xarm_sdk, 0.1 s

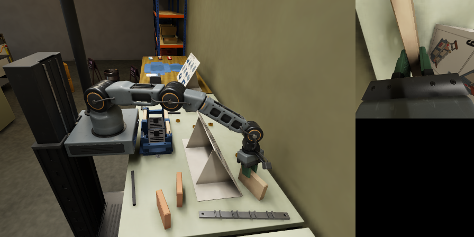R 673 -231 78, 7 -19 -98, -94 -34 0, 22. Base. Camera 307 -779 682, 9 86 -51, 100 -9 2
arm.set_servo_cartesian([672.8, -230.8, 77.8, 179.9, -11.7, -69.9])
arm.set_gripper_position(197)
base.move(0.0, 0.0, 0.0)

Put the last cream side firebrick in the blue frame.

arm.set_servo_cartesian([672.9, -230.6, 81.3, 179.8, -11.7, -69.9])
arm.set_gripper_position(2)
